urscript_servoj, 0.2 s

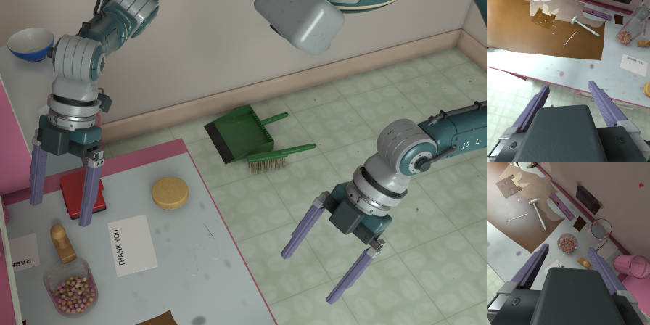R joints 37 31 -24 84 30 -81 20, 488 -275 222, 49 -4 -87, -7 -100 0, 80. L joints 47 39 -62 96 50 -59 26, 438 108 192, 44 -33 -84, -44 -89 11, 80. Torso joints 622. Camera 863 155 869, -64 -23 -73, -36 93 2
servoj([0.6507, 0.5487, -0.4103, 1.4669, 0.5310, -1.4151, 0.3546]) # right
rq_move(0) # right
servoj([0.8190, 0.6836, -1.0844, 1.6743, 0.8805, -1.0223, 0.4495]) # left
rq_move(0) # left
set_torso([0.622])

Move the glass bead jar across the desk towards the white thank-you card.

servoj([0.6560, 0.5513, -0.4087, 1.4744, 0.5344, -1.4264, 0.3557]) # right
servoj([0.8238, 0.6855, -1.0798, 1.6836, 0.8834, -1.0347, 0.4525]) # left
set_torso([0.596])
